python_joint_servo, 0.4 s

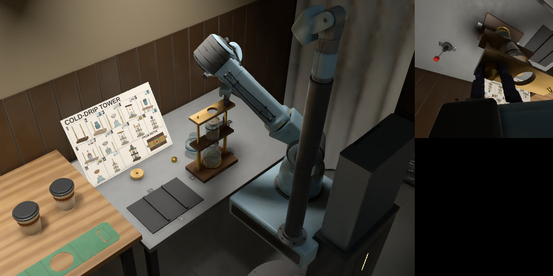R joints -34 47 -68 114 35 68 64, 506 -92 306, 1 0 -100, -60 80 0, 24. Torso joints 576. Base. Camera -513 946 1285, 57 -52 -63, -67 -74 0
arm.servo_j([-0.590, 0.828, -1.179, 1.986, 0.614, 1.183, 1.122])
arm.gripper.move(0.024)
torso.move(0.576)
base.move(0.000, 0.000, 0.000)

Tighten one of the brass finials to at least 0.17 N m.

arm.servo_j([-0.621, 0.878, -1.246, 1.995, 0.650, 1.249, 1.329])
arm.gripper.move(0.000)
